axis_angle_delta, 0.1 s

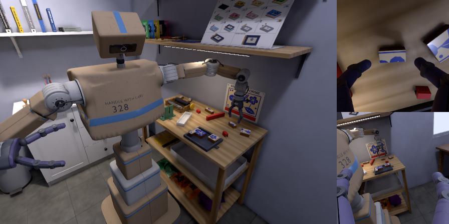R 263 -319 336, 20 98 -7, 95 -21 -24, 126, tips 0 -74 146, 0 74 147. L 274 667 67, 0 0 -100, 94 -34 0, 70, tips 0 43 146, 0 -43 147. Base. Camera 758 -299 634, -70 55 -46, 62 79 -1

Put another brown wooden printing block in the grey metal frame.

right position: 0.0 0.0 0.0; rotation: 0.80 -0.58 -0.17 0.1
left position: 0.0 0.1 -2.1; rotation: 0.48 0.56 0.68 0.7; gripper: 4.8; thumb: 0.0 -0.6 -0.1; index: 0.0 0.9 -0.1
